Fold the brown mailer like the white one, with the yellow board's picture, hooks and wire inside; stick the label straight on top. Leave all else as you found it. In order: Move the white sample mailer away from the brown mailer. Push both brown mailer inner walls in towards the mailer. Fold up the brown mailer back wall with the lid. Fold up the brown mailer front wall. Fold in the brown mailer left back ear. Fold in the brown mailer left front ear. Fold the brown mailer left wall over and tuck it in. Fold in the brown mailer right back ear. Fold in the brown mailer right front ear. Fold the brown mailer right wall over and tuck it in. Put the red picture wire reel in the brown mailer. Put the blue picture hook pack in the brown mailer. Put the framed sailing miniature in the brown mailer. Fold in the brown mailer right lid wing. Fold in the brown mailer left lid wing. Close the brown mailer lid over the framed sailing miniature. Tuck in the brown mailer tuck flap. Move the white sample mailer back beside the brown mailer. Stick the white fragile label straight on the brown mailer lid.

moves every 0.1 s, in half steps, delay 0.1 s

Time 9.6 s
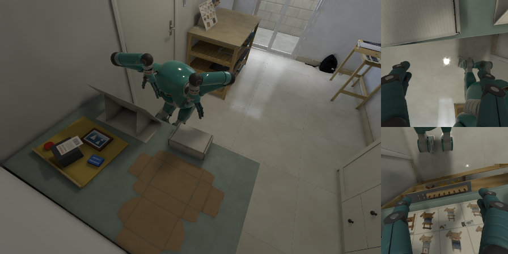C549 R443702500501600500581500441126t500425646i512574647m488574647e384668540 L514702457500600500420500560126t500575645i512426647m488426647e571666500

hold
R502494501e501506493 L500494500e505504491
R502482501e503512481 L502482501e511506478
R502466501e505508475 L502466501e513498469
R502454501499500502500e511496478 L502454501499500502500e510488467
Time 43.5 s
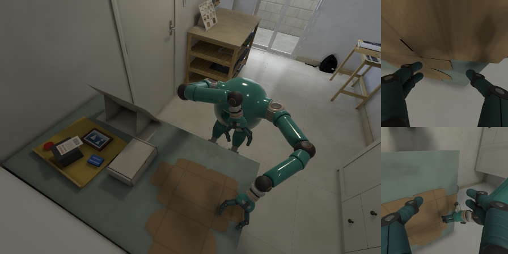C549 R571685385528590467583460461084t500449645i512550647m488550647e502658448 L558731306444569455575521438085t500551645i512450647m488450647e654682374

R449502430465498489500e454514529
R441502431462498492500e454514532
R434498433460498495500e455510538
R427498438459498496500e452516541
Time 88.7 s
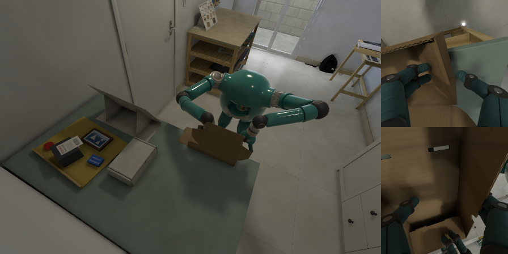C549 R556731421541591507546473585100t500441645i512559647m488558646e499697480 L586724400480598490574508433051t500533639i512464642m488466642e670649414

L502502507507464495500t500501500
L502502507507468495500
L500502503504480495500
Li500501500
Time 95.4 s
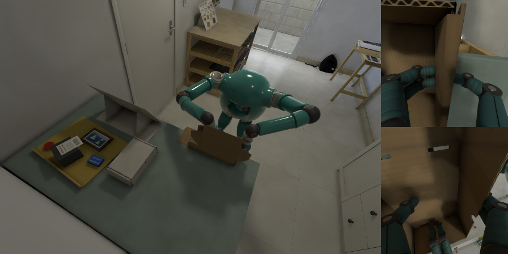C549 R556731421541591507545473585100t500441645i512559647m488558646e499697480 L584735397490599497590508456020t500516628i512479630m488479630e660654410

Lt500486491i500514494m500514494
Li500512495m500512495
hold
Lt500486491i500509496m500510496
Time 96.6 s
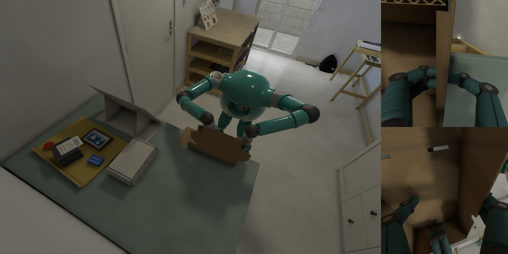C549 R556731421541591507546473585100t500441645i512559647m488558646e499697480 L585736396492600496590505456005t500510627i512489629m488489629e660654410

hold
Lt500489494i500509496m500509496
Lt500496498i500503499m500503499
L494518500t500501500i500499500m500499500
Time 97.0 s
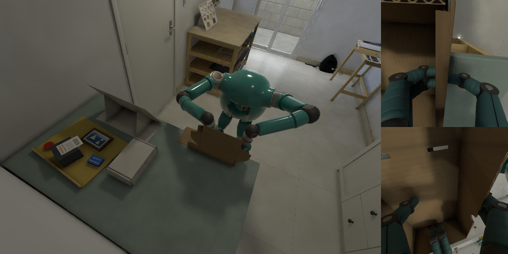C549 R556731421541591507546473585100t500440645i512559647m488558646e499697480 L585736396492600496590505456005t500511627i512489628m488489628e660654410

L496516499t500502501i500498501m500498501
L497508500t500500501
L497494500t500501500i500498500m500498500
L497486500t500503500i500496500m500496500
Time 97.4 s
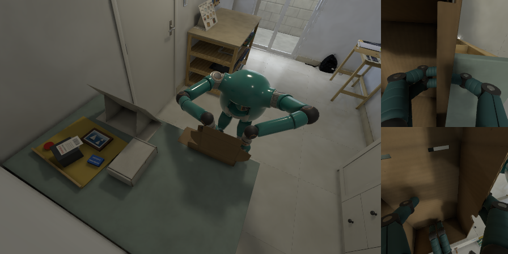C549 R556731421541591507546473585100t500441645i512559647m488558646e499697480 L585737396492600496590505456009t500513628i512488629m488487629e659655410

L496482499t500510501i500492501m500492501
L496482499500500503500t500507501i500496501m500496501
L497482500t500510502i500492501m500492501
L497484500t500503501i500496501m500497501
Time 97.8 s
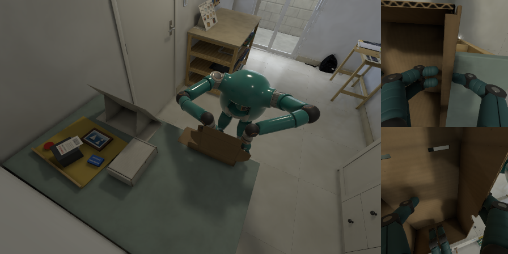C549 R556731421541591507546473585100t500441645i512559647m488558646e499697480 L584733396491600496590507456023t500521629i512482630m488482630e660654411

L497484500t500505501i500493501m500493501
L498486499502500501500
L498490499t500503500i500496500
hold
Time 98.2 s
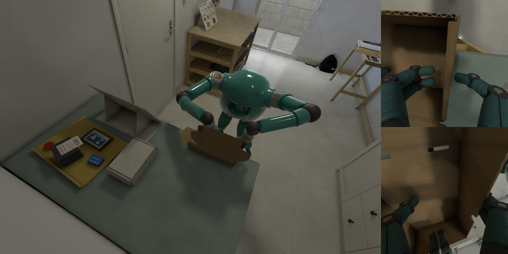C549 R556731421541591507546473585100t500441645i512559647m488558646e499697480 L584730397490599497590508456035t500527630i512475631m488475631e661653411

hold
hold
L496476486502500494500t500498500
L493450478503502487500t500497500i500503500m500503500
L483442483505502485500t500495499i500502500m500502499
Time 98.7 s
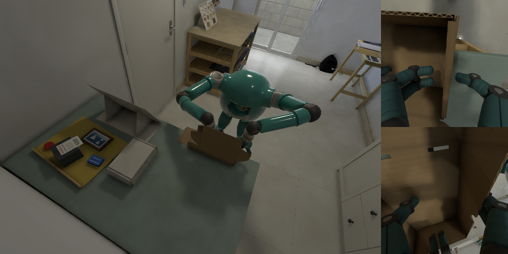C549 R556731421541591507546473585100t500441645i512559647m488558646e499697480 L584728396492600497590506457037t500527630i512474630m488474631e660652412

L472452492505500488500t500498500i500503500m500503500
L462480504t500498499i500502499m500503499
L457512513t500501500i500501500m500501500
L472528511t500498499i500503499m500502499
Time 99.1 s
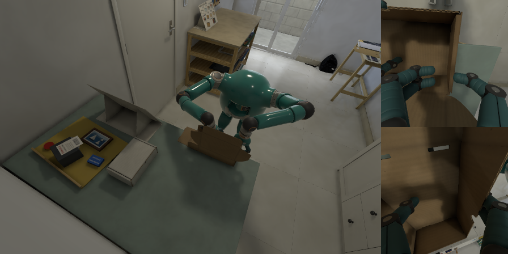C549 R556731421541591507546473585100t500441645i512559647m488558646e499697480 L578718395500600500590500456030t500524629i512476630m488477630e651650413

L489528504t500501501i500500501m500499501
L498526499500500500500
L500532500e497506497
L501532498e497506497
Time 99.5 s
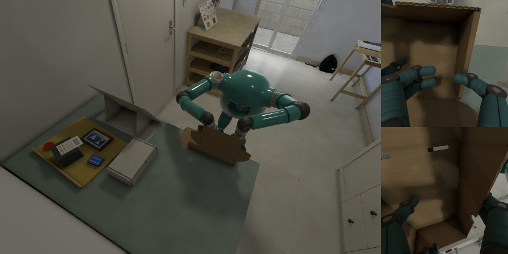C549 R556731421541591507546473585100t500441645i512559647m488558646e499697480 L575722396500600499590500456029t500523627i512477631m488477631e647651414

hold
L501528498t500502505
hold
Lt500503506
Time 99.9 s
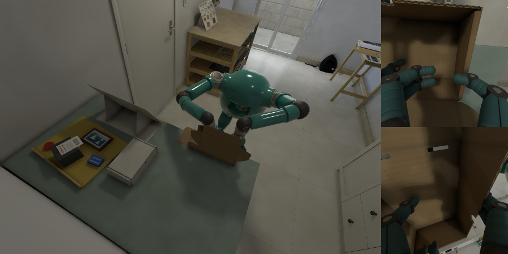C549 R556731421541591507546473585100t500440645i512559647m488558646e499697480 L575722396501600498590498456029t500523627i512477631m488477631e646651414

hold
Lt500503506
L503532497t500503506
L503534497
Lt500503507
hold
L503536497t500504507
hold
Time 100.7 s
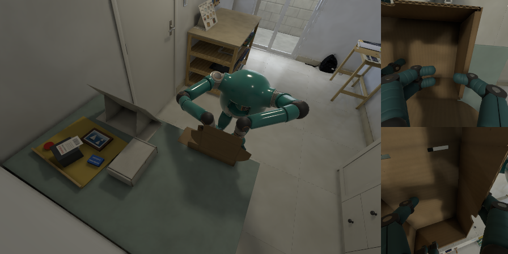C549 R556731421541591507546473585100t500440645i512558647m488557646e499697480 L574722396501600497590498456029t500523629i512477631m488477631e646651414

hold
R503504505 L503524497
R505480510 L503510497t500505506
R504438511t500501500m500501500 L503498497
R497406513 L503488497t500504503
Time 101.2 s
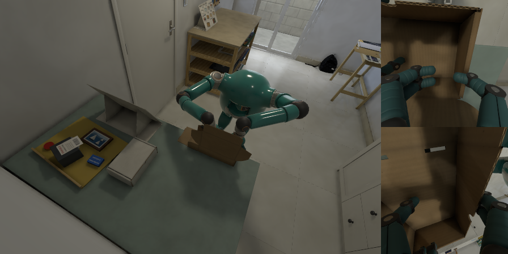C549 R556729422541591510545470584099t500442646i512558647m488557646e499697479 L574721396502600498590498456031t500524632i512477631m488477631e645651414

R479402516497502500500t500499500 L504476498t500502501
R456418523489506501500t500504500i500497500m500495500 L500470500502506504500t500498497
R427448530480510502500t500512500i500489500m500488500 L489482509500538506500t500497495
R405476534475514502500i500489500m500488500 L479496519499574510500
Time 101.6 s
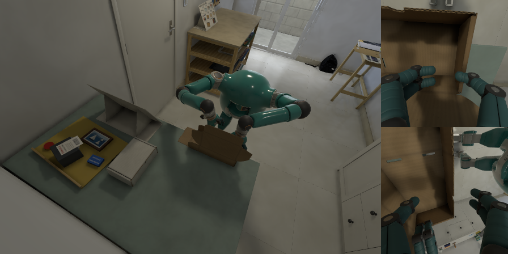C549 R552709425541591506547473584098t500442645i512557647m488557646e497687482 L575717396500600500589500455033t500527634i512477631m488477631e647650415

R395490537473516504500t500508500i500489499m500488495 L475502523498592514500
R395492534473514501500t500505500i500489492m500488489 L475502523500594516500t500499499
R398504515473504485500t500504498i500488488m500487485 L476502522498592514500e502518488
R403520491474494472500t500506495i500488486m500493491 L476504522498592514500e496520489
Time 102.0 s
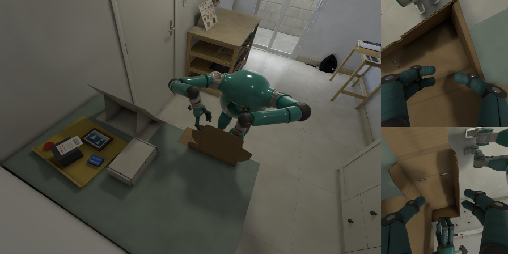C549 R531705432539591484556490582071t500453645i512543645m488540642e484687503 L570716401491600502547506412031t500525630i512477631m488477631e649653412

R414542471481492473500t500507491i500496493m500496494 L473504522498594514500e493524489
R430556459487494481500t500510487i500497495m500498498 L473508522500592513500
R442564451490496487500t500510493i500499500 L468526522499574510500
R450568447492498491500t500509500i500493497m500493497 L462554523499552507500
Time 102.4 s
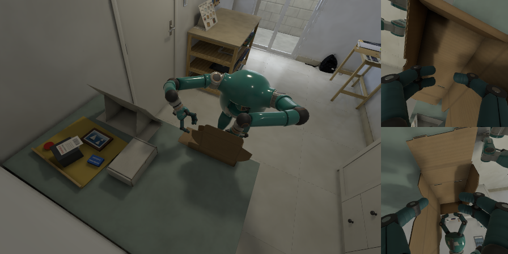C549 R511714426556578472551493586049t500465634i512532632m488531631e480697511 L563717406485598511473507404030t500524630i512477631m488477631e646660409

R466572445497498495500t500497502i500499499m500499500 L465584520500528506500
R483566443497498497500t500499496m500501500 L474598512500510503500
R496542462t500500496i500501500m500501501 L488578505
R499514486t500506497i500494498m500495498 L497544503
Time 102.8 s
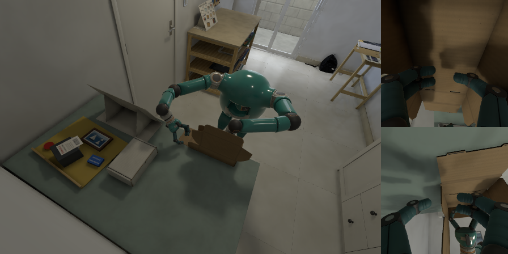C549 R505727416560574471549494587045t500467634i512529631m488529630e483703503 L557733410485598514456506410030t500524630i512477631m488477631e641668408

Rt500498500i500501500m500501500 L502524501
Rt500499499 L502520501
L501522498
hold
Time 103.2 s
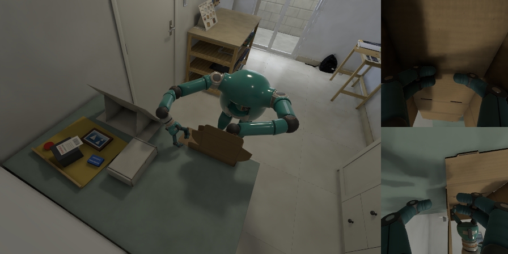C549 R505728414560574471549494587043t500468631i512529630m488529630e484703502 L557738410484598513456505410030t500524629i512477629m488477631e640670407

Rt500500499
Lt500501502i500500503
R503502497
R522502495 L503522500t500501503i500500504
R543506489 L503524500
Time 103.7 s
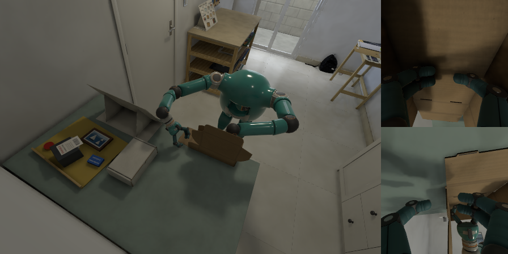C549 R506728414560574471550494587045t500468629i512531630m488530630e484703502 L556738410484598513456504410030t500524628i512477629m488477631e640670407

R554506489
R553506493501502498500 Lt500501503i500500504
R548502515507508495500 Li500500505
R545496536514516493500e483492538
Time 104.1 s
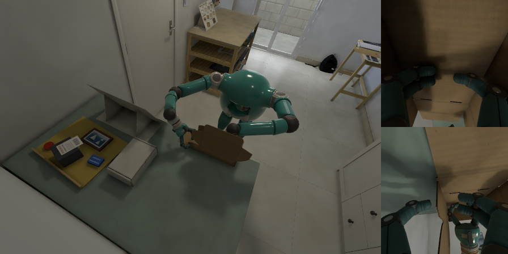C549 R517729413560574470551493586045t500468629i512531630m488530630e485705502 L556738410484598513456504410030t500524629i512477629m488477631e640670407

R549492542521528491500 Lt500501503
R558492531526540491500 Lt500501503i500499505
R563494509531552492500t500501500
R564494489534562495500 Lt500501503i500499505
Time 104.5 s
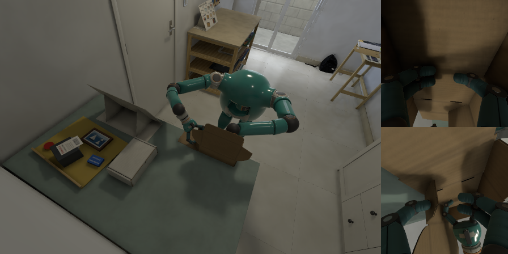C549 R528728421556576468569478569046t500467630i512531630m488530630e481702509 L557738410484598513456504410030t500524629i512477630m488477631e640670407

R560494470535570493500
R553496456533576492500t500501500 Li500498506
R541498446529578493500t500501500 Lt500501503
R532500438524574494500t500501500
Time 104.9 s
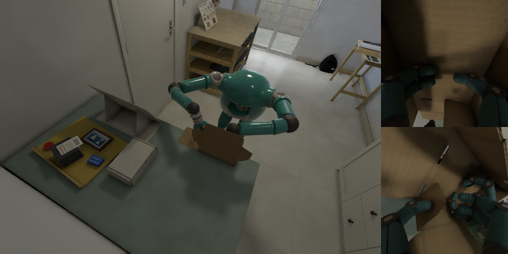C549 R540727414541583462591463518045t500468629i512531630m488530630e484697502 L557738410484598513456504410030t500524630i512477630m488477631e640670407

R519502432518562494500
R509502434513546498500
R503500453504526498500 Li500497505
R506498481503508500500m500502501
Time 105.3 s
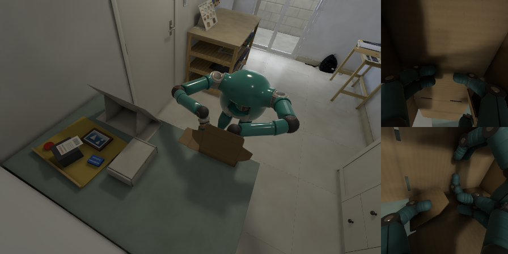C549 R543727401527586458589461478043t500469629i512529630m488529630e490693490 L557738410483597514457506410030t500524630i512477631m488477631e641671407

R500472524499488502500 Lt500502502
R496444554496474502500i500503501
R490430573497470503500i500504501 Lt500502502
R479440577502476504500
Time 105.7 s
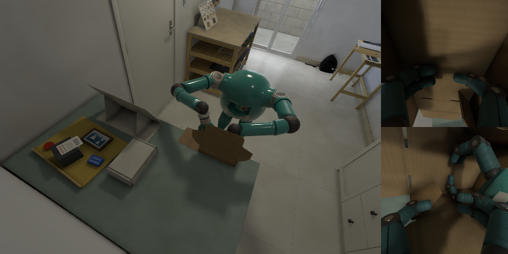C549 R543719408532585459591460488044t500469629i512530631m488530631e489691492 L557738410483598513456504410030t500524630i512478630m488477631e641670407

R474466583515496505500i500501500
R473490593525518505500t500499500i500499500 Li500495505
R474502599529528506500
R472506600530530505500
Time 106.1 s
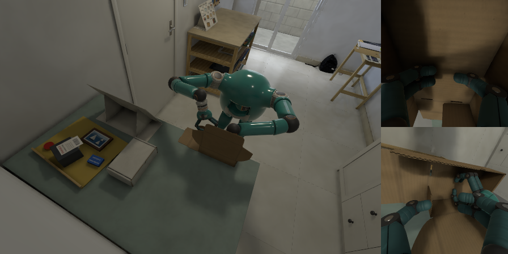C549 R538713428528591468592466482045t500469629i512531631m488531631e484685503 L557738410484598513456505410030t500524630i512478630m488477631e640670407

R472510597530528505500 Li500494506
R475518597528524501500
R483542588519514490500e481496584
R491564572510502479500e482508595 Lt500501502
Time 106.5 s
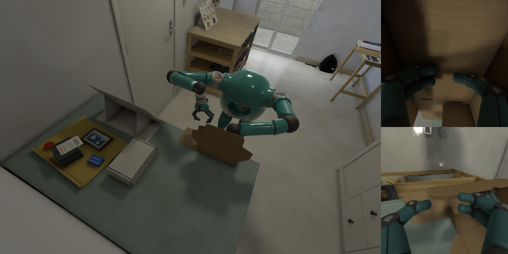C549 R533715449521596482587473459045t500468629i512530631m488531631e480681516 L557738410484598513456505410030t500524630i512478630m488477631e640670407

R492564538504496483500e490512565 Li500493506
R490554505
R490546487
R489544482 Li500492506
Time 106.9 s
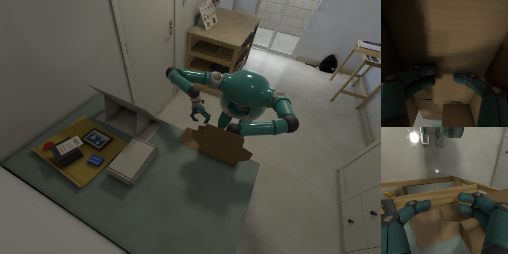C549 R532728456530594485585466459045t500468629i512530631m488531631e478683529 L557738410484598513456505410030t500524630i512478630m488477631e640670407

R475528471
R462508455
R467498443498500499500 Li500492506
R479498438498502496500
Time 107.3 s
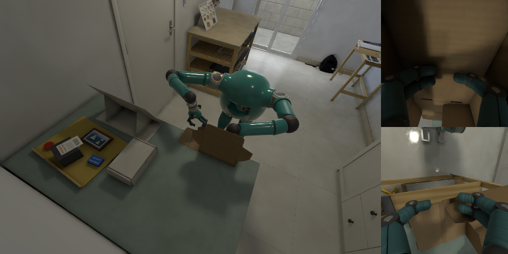C549 R527732449531594485584466459045t500468629i512530631m488531631e478686526 L557738410484598513456505410030t500524629i512478630m488477631e640670407

R499498436498502496500m500500499 Li500491506
R519500437
R538498446505500510500 Lt500502502
R550494456510500522500
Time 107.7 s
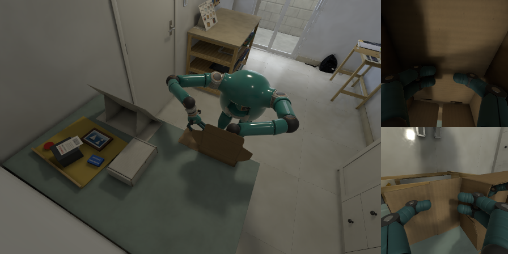C549 R528732436532593484584464459045t500468629i512530631m488530630e479690515 L557738410484598513456505410030t500524629i512477630m488477631e640670407

R560492475512500526500i500501500
R561496494509502523500 Li500491507
R538500501505502515500i500502500m500500501
Li500490507
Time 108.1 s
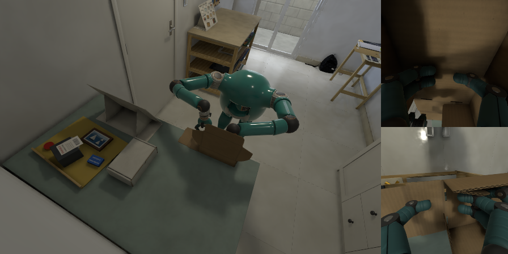C549 R540731432516598491588482456045t500468629i512530631m488531630e486688497 L557738410484598513456505410030t500524629i512477630m488477631e640670407

hold
R498500499
R498494496500498497500t500498501i500505502m500503502
R490464481497498492500t500494508i500515515m500512514
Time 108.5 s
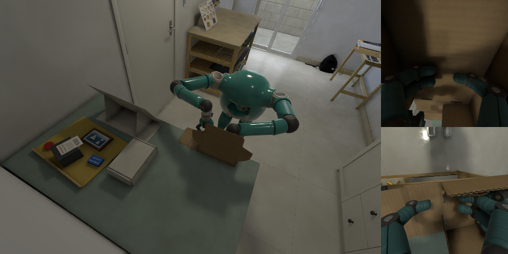C549 R540730432515599492588483456045t500468629i512531631m488531631e487687496 L557738410484598513456505410030t500524629i512477630m488477631e640670407

R477436472493498486500t500487515i500519517m500514515
R456432496491502479500t500489513i500514513 Li500489508
R436446532488504474500i500505505
R417470558483508470500i500497500e451500629 Lt500503503
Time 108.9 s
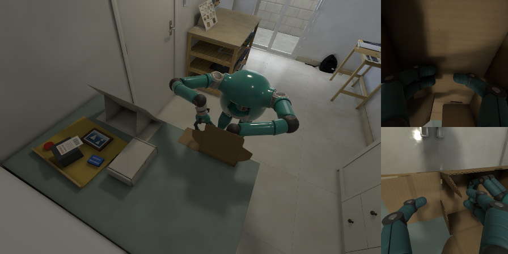C549 R532717432529594485584467457076t500455645i512551648m488545646e483685504 L557738410484598513456505410030t500524629i512477630m488477631e640670407

R409494567480510468500i500495498e458500651
R406506570482510466500t500499500e474494657 Li500488508
R409514570481508463500e492486654
R413532565477510459500e510470643 Lt500503502
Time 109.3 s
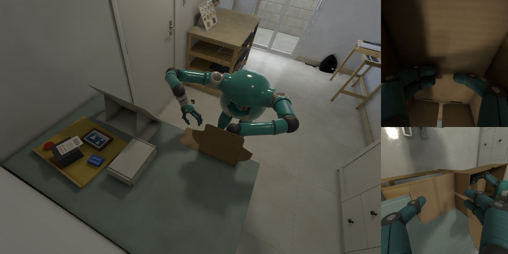C549 R516716445547583472572445458074t500454645i512546647m488545646e478684530 L557738410484598513456505410030t500524629i512477630m488477631e640670407

R418552562474512457500
R424568559471514457500
R432580549470514456500 Li500487508
R457596532467508456500
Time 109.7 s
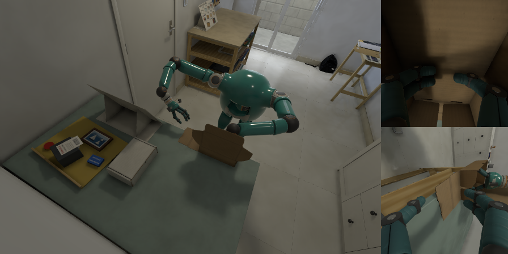C549 R500727458566557452546418466075t500454646i512546646m488545646e481677555 L557738410484598513456505410030t500524629i512478630m488477631e640670407

R484606513468502460500
R501592498478500473500
R508570494490500487500 Li500486508
R509558492495500493500 L500526503
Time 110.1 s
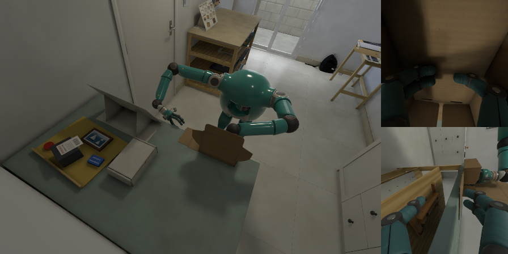C549 R497747461575529441523404482075t500454646i512546646m488545646e479691553 L557738410484598513456505410030t500524629i512478630m488477631e640670407

R511552491497500495500
R523532483
R539510473 Li500485508
R550500469e498500487
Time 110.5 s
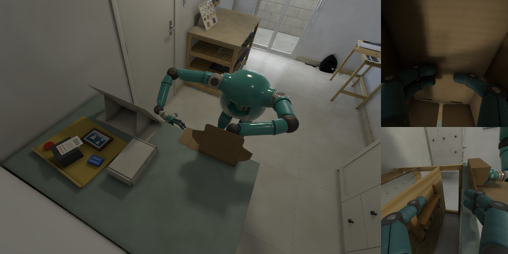C549 R501754458576526441520403484075t500454646i512546646m488545646e478697551 L557738410484598513456505410030t500524629i512477630m488477631e640670407

R547494472
R530474481498500499500
R512450489 Li500485509
R506442492497500497500
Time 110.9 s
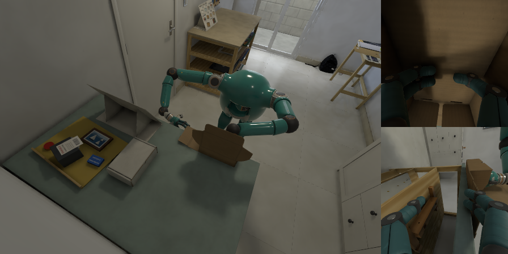C549 R509750453576525440520403485075t500454646i512546646m488545646e478696549 L557738410484598513456505410030t500524629i512477630m488477631e640671407

R508442491498500496500
R512444486497500495500m500501500 Li500484509
R517446483495500493500m500502500
R523450483495500493500
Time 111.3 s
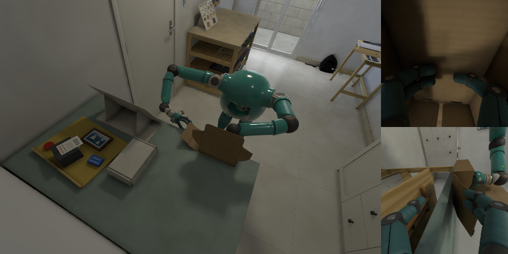C549 R512738451577522440517402487074t500453646i512545646m488544646e478690551 L557738410484598513456505410030t500524629i512477630m488477631e640671407

R527450481495500493500
R532454480
R534460482
R523476488i500503500 Li500483509
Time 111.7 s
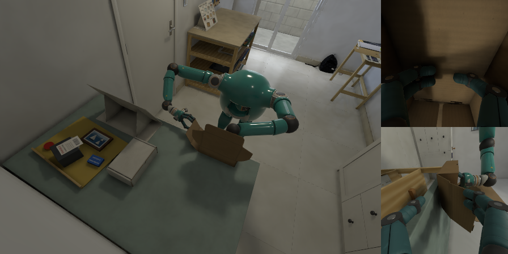C549 R518727447578517439514402489074t500453646i512544646m488546646e479688551 L557738410485598513456505410030t500524629i512477630m488477631e640671407

Rm500499500
hold
Ri500504501
hold
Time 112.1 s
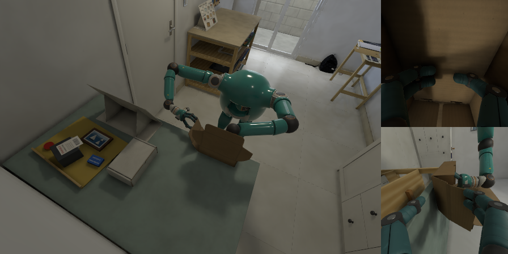C549 R520725447578517439514402489074t500453646i512544646m488545646e479687551 L557738410485598513456505410030t500524629i512477630m488477631e640671407

hold
Ri500503500
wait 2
R521494466505492507500 Lt500504502
R544486433508486512500
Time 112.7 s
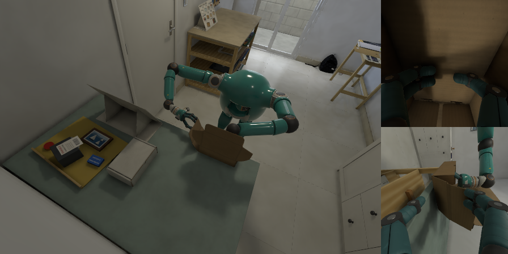C549 R520725447578517439514402489075t500453646i512546647m488545646e479687551 L557738410484598513456505410030t500524629i512477630m488477631e640671407

R548486412513482519500e488530406 Li500482509
R539494415516482521500 Le498504499
R520496436512486520500i500500499
R506500463508490515500 Lt500503502
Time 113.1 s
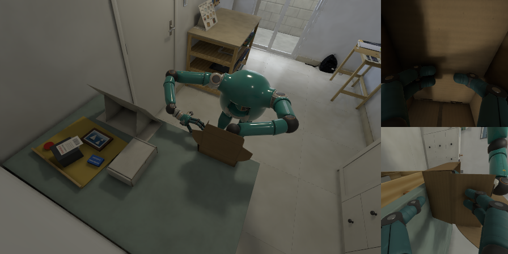C549 R530723430582534453529406483076t500453646i512548647m488545646e477693529 L557738410485598513456505410031t500525629i512477630m488477631e640670407

R495502478508492512500i500499500
R496502480508492512500
R499504486i500499501
R500504494502498504500i500498500
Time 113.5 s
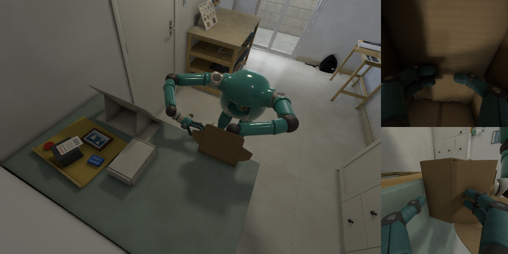C549 R529723426581542460538409481076t500453646i512547646m488545646e478692523 L557738410485598513456505410031t500525629i512477630m488477631e640670407

Ri500498500m500501500
hold
R503504497 Lt500502502
R506504490502502501500i500497501
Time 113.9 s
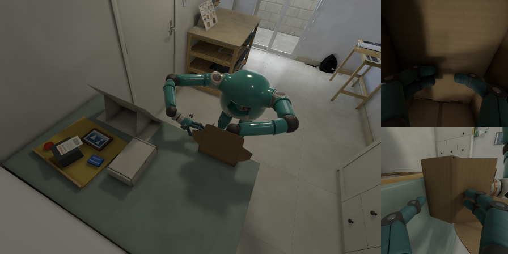C549 R529723425581544461540410481075t500453646i512547646m488545646e478692522 L557738410484598513456505410031t500525629i512477630m488477631e640670407

R513506482505502507500m500501501
R513510485510500519500
R511512491514500530500 Lt500502501
R505514497515500534500m500499500
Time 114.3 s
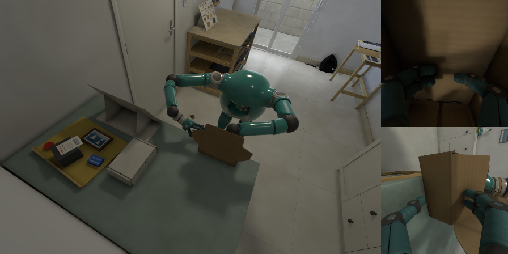C549 R531723423578550462545413478075t500453646i512546647m488546647e479691519 L557738410484598513456505410031t500524629i512477630m488477631e640670407

R500514500517502536500 Lt500501501
R497516500519502537500
R496516502518500534500i500497500 Li500483509
R496514502512500520500i500496500
